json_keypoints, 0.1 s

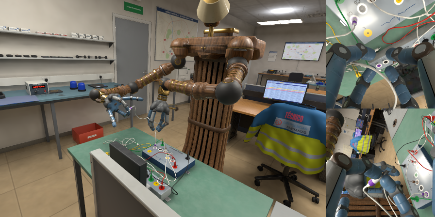R 667 -118 335, -24 95 -19, -40 -28 -88, 4, tips 0 -11 162, 123 0 175, 0 12 162, -116 0 177. L 534 -26 219, 27 2 -96, -22 98 -4, 31, tips 0 26 177, 26 0 177, 0 -25 177, -25 0 177. Base. Camera 1219 665 661, -70 -65 -30, -69 72 5
{"right": {"points": [696.1, -231.7, 357.7, 671.6, -114.3, 345.2, 662.3, -120.8, 324.5], "thumb": [0.0, -11.1, 161.6], "index": [123.3, 0.0, 174.6], "middle": [-0.1, 12.1, 161.8], "ring": [-115.8, 0.1, 176.8]}, "left": {"points": [501.0, -28.0, 334.3, 528.2, -0.5, 217.8, 539.3, -50.6, 219.9], "thumb": [0.0, 26.4, 177.4], "index": [25.9, 0.1, 177.1], "middle": [-0.1, -24.6, 176.9], "ring": [-24.8, -0.1, 177.1]}, "base": [0.0, 0.0, 0.000]}

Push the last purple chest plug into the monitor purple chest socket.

{"right": {"points": [696.3, -230.4, 356.6, 671.2, -113.5, 342.5, 663.2, -119.1, 325.0], "thumb": [0.0, 2.9, 149.5], "index": [129.2, 0.0, 170.6], "middle": [-1.5, -10.0, 143.6]}, "left": {"points": [494.5, -20.1, 338.2, 537.1, 9.9, 226.5, 544.2, -45.9, 228.4], "thumb": [0.0, 28.5, 178.9], "index": [28.9, 0.1, 179.3], "middle": [-0.1, -28.5, 179.3], "ring": [-28.8, -0.1, 179.3]}, "base": [0.0, -0.1, 0.000]}
